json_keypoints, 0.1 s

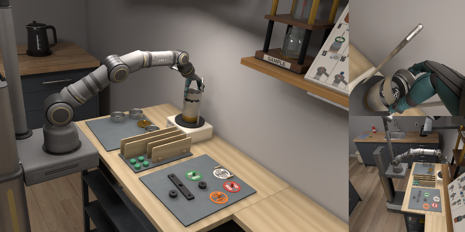R 694 -10 1070, -1 0 -100, 100 -1 -1, 71, tips 13 -3 105, 20 81 105, 5 81 105. Base. Camera -255 -1155 1663, 54 72 -44, 82 -56 8
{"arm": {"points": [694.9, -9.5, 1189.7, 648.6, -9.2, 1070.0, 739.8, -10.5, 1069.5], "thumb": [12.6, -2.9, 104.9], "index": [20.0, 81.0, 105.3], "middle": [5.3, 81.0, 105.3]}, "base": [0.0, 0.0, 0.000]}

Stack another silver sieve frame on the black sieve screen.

{"arm": {"points": [695.1, -9.2, 1188.5, 656.9, -9.1, 1068.5, 733.4, -10.3, 1068.5], "thumb": [12.7, 16.5, 106.4], "index": [19.1, 69.5, 106.3], "middle": [5.3, 69.4, 104.6]}, "base": [0.1, 0.0, 0.000]}
